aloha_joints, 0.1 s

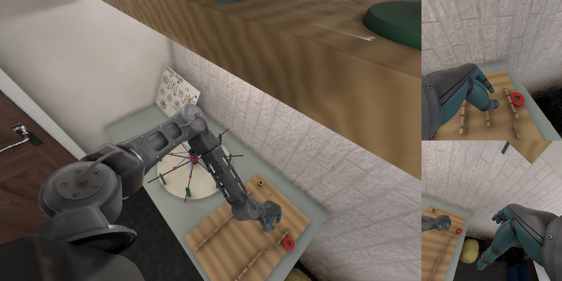R joints 111 36 -80 135 -99 99 -83, 362 -50 1300, 0 0 -100, 100 0 0, 96, tips 15 -12 123, 21 106 124, 4 106 125, -13 107 122. L joints 70 44 -118 105 1 -47 144, 506 124 877, 16 -46 -87, -94 -34 0, 11, tips 15 -28 125, 15 -63 126, 6 -43 74, -10 -40 66. Torso joints 483. Base. Camera 190 69 1641, 25 58 -78, 92 -40 0
[1.214, 0.764, -2.068, 1.829, 0.013, -0.821, 2.513, 0.11, 0.015, -0.028, 0.125, 0.015, -0.063, 0.126, 0.006, -0.043, 0.074, -0.010, -0.040, 0.066, 1.934, 0.622, -1.395, 2.354, -1.727, 1.736, -1.442, 1.00, 0.015, -0.012, 0.123, 0.021, 0.106, 0.124, 0.004, 0.106, 0.125, -0.013, 0.107, 0.122, 0.483, 0.000, 0.000, 0.000]

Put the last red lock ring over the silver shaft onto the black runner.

[1.214, 0.762, -2.068, 1.826, 0.014, -0.819, 2.513, 0.03, 0.015, -0.033, 0.125, 0.016, -0.057, 0.126, 0.006, -0.044, 0.074, -0.010, -0.040, 0.067, 1.935, 0.622, -1.395, 2.354, -1.727, 1.736, -1.442, 1.00, 0.015, -0.012, 0.123, 0.021, 0.106, 0.124, 0.004, 0.106, 0.125, -0.013, 0.107, 0.122, 0.483, 0.000, 0.000, 0.000]
